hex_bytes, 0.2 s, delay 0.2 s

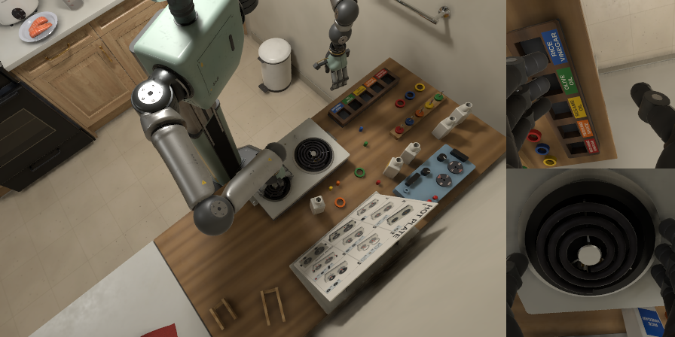R -62 1111 414, 1 100 1, 79 -2 62, 115, tips 0 -67 145, 23 66 147, 0 66 147, -23 66 147. L 201 1019 842, 0 100 0, -34 0 94, 73, tips 0 46 145, 23 -45 147, 0 -45 147, -23 -45 147. Base. Camera 1204, -12 91 40, 99 13 0

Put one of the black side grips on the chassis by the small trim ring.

8027F77BD80080080016B800800800800800800800800800800800800800800800800800800693800800800800800800800800800800800800800800800
